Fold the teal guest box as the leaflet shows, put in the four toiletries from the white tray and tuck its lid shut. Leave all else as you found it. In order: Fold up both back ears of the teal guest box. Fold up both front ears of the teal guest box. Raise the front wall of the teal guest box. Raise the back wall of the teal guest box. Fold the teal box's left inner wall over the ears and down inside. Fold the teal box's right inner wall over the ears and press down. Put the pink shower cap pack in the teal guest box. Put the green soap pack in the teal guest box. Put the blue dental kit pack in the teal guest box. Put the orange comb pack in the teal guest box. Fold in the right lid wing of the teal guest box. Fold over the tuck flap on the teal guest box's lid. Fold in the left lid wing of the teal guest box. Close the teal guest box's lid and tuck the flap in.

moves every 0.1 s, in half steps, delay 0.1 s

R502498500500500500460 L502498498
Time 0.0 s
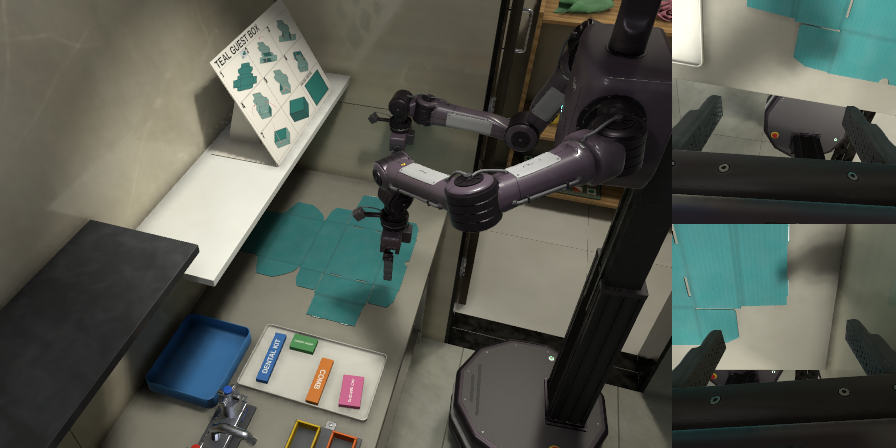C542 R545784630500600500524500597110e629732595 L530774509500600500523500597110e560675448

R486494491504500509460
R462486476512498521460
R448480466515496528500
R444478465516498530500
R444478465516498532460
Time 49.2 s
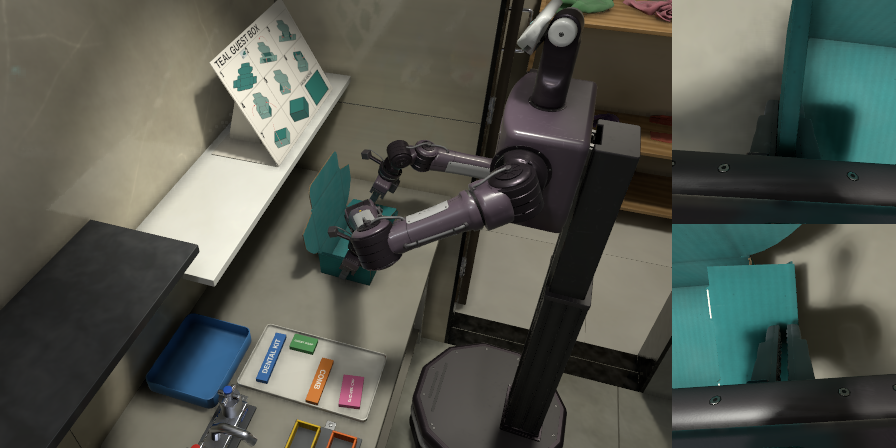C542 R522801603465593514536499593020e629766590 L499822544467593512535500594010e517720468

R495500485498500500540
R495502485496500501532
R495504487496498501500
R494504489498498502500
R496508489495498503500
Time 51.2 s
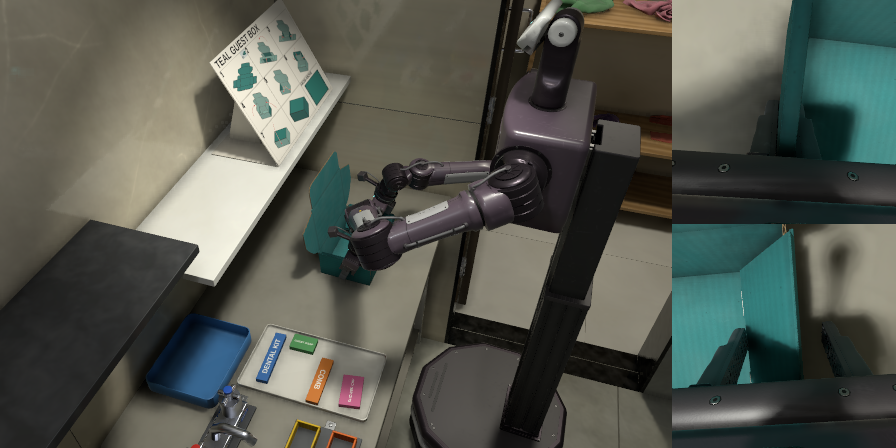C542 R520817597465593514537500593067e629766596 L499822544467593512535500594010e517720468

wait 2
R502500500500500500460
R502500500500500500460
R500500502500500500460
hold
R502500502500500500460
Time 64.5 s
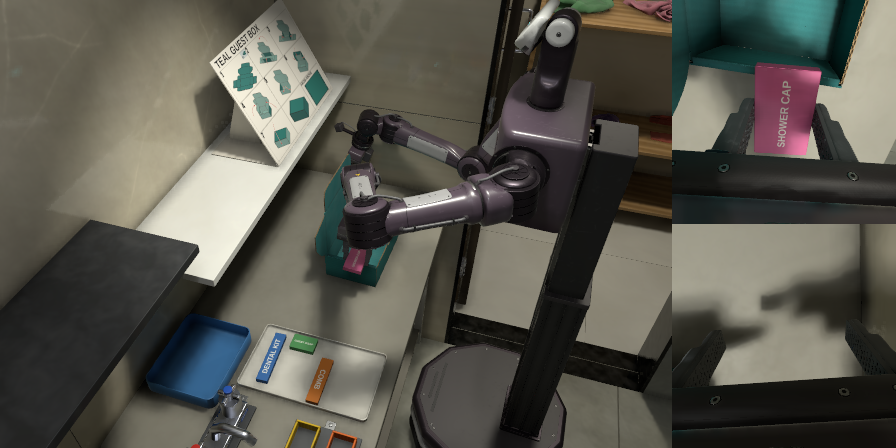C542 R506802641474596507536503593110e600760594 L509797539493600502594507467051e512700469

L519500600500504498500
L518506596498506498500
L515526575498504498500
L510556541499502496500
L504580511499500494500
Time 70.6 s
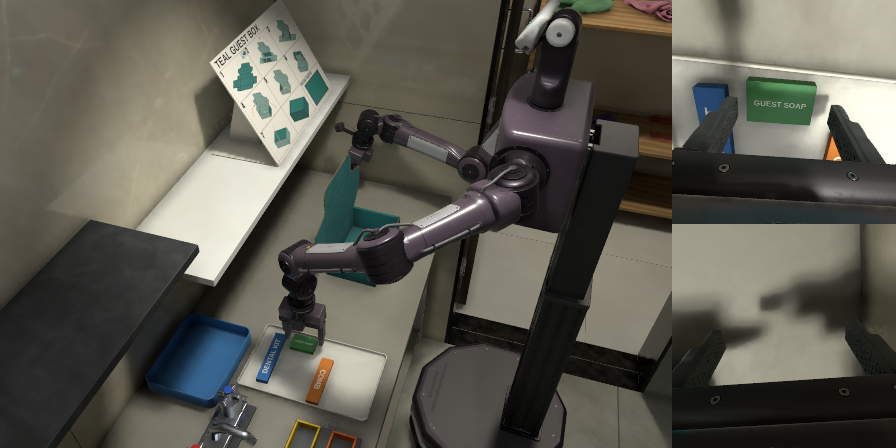C542 R507802641474596507536503593110e599760594 L473819481500600500595500470082e520705444

L504518501
hold
hold
hold
L502498500500500500481
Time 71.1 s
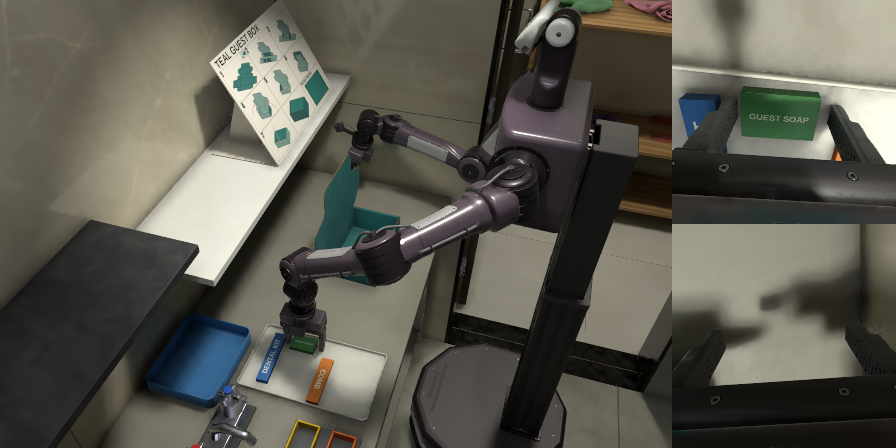C542 R507802641474596507536503593110e600760594 L473823481500600500595500470082e520706445

hold
hold
L502496500
hold
hold
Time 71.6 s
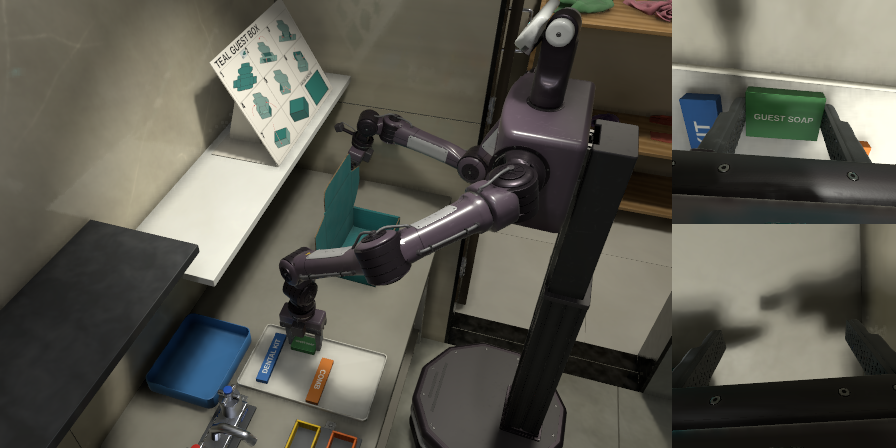C542 R506802641474596507536503593110e600760594 L473823481500600500595500470066e520706445

L503492503
L507464508
L513434515500500502500e501464484
L528434539501502504500e501468486
L545448565503502505500e499478496
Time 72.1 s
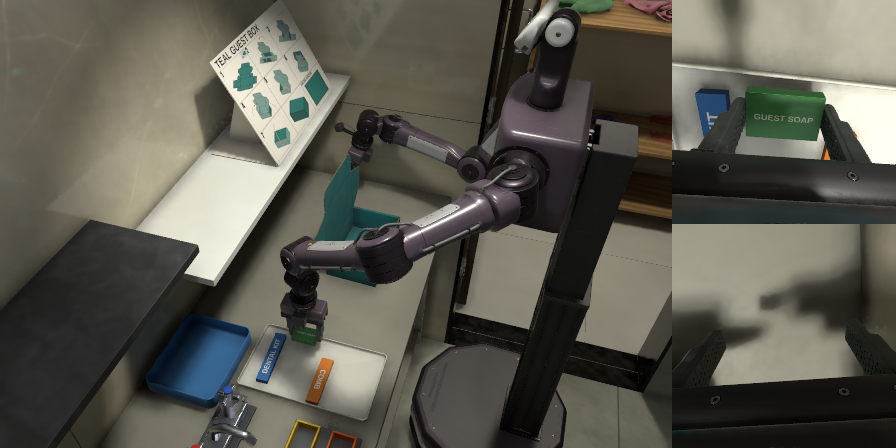C542 R506802641474596507536503593110e600760594 L476812486499600501595501469065e520701441

L553458577503502507500
L553460577501502506500
L553460577501502504500
L553460579503504505500
L552466581503504505500
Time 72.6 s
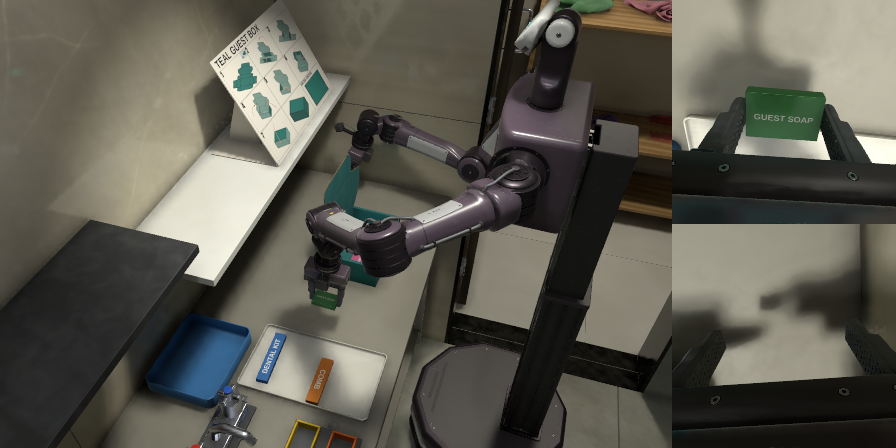C542 R506802641474596507536503593110e599760594 L490801507493600503594507467065e519698444

L550472582501502504500e478496555
L545480587e475496568
L542490591500502498500
L540496590
L539498592498502498500
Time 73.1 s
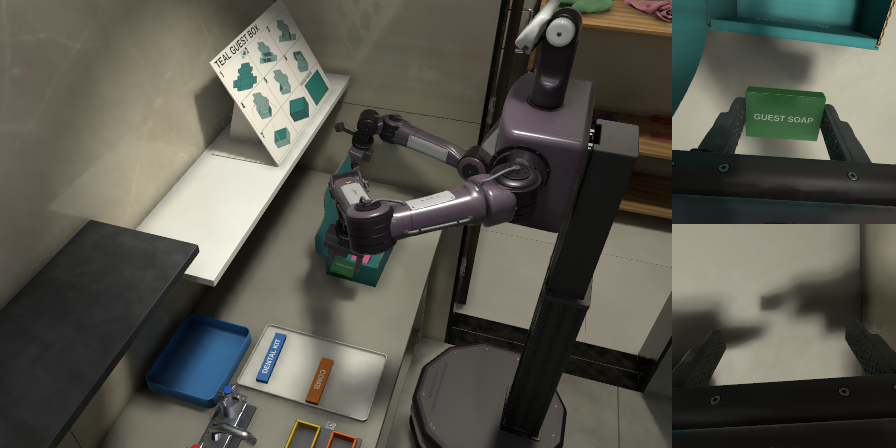C542 R506802641474596507536503593110e600760594 L501797532492600503594509466065e513698462

L538498592498502498500
L538498592498502498500e498508596
L540498590e504506595
L537504586498500498500e511512590
L527532563499500494500e515526571
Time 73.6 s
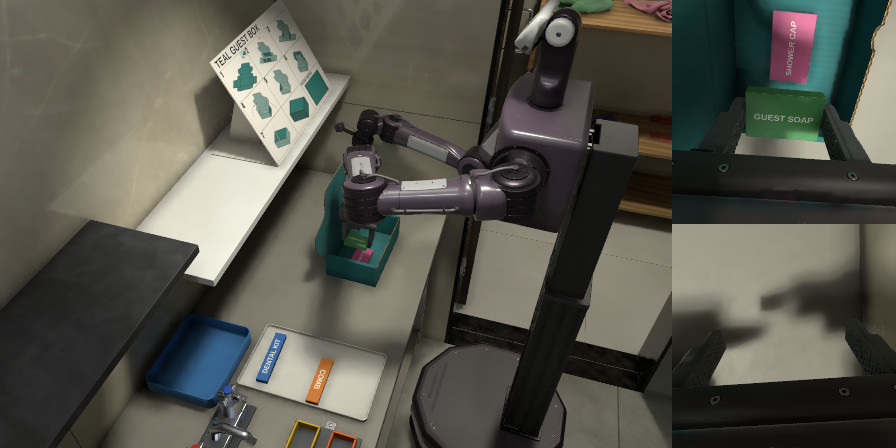C542 R507802641474596507536503593110e600760594 L512797557495600501593505464065e513701488

L515558536499502494500e517536553
L506574511499500496500e517542536
L502578500499500496500e517542526
L503566497
L503546497500500498500
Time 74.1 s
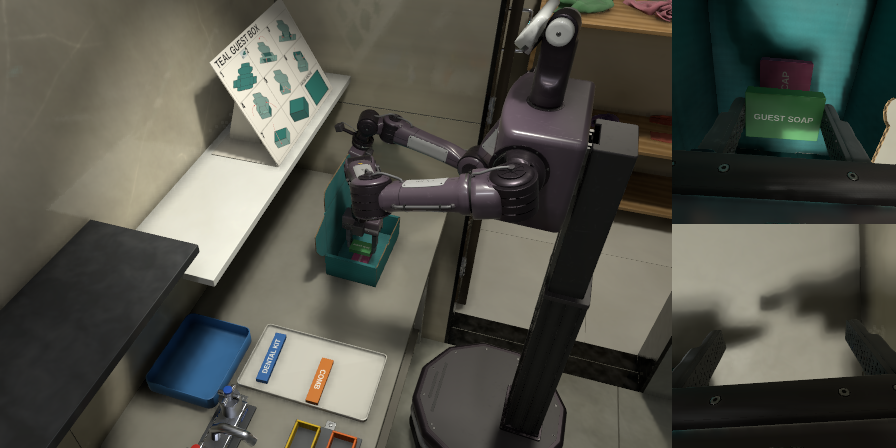C542 R507802641474596507536503593110e600760594 L513816563500600500593500464065e518712497

L501522496
L500506498
hold
hold
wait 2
L501496496
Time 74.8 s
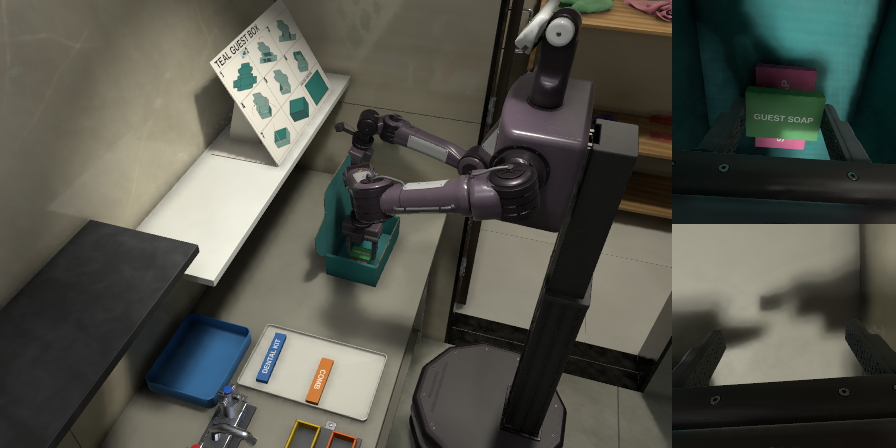C542 R507802641474596507536503593110e600760594 L513819562500600500593500464065e518714498

L501496494
hold
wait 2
L500500498500500500511
hold
L502498498
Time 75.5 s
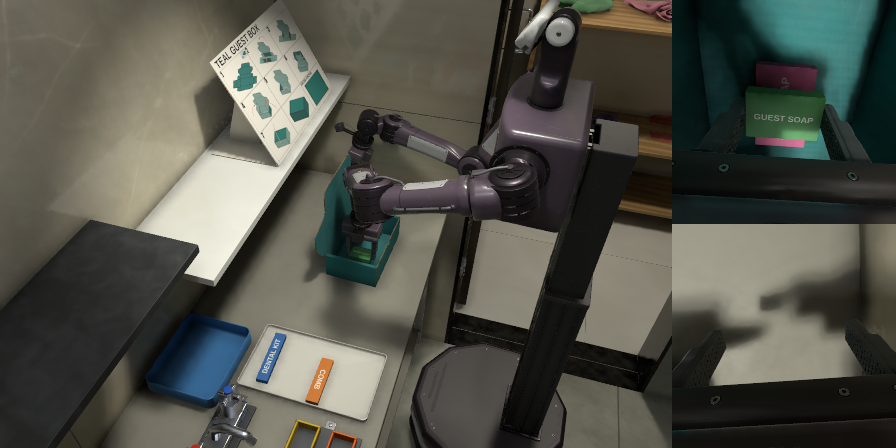C542 R507802641474596507536503593110e600760594 L513819562500600500593500464065e518714498

hold
hold
hold
L501476496502500502500
L501434496501500504500
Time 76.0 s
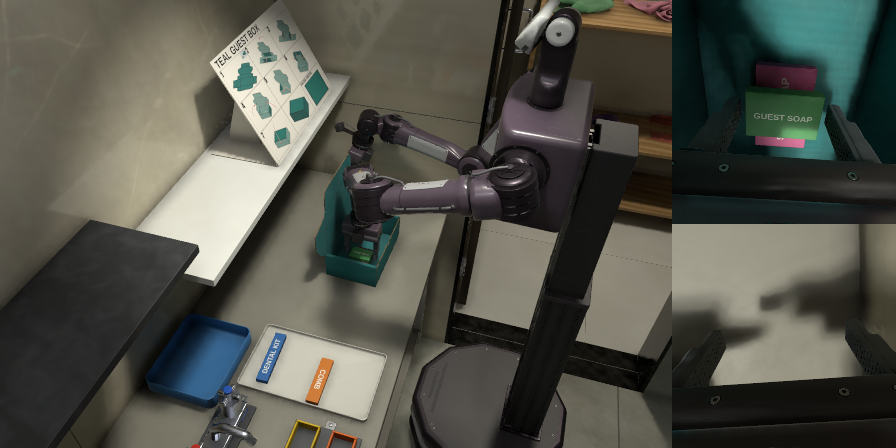C542 R507802641474596507536503593110e600760594 L513819562500600500593500464076e518713497

L500408492503500507500
L496406483503500507500
L484430460503498507500e482456449
L472468431503498507500
L464494408503498507500
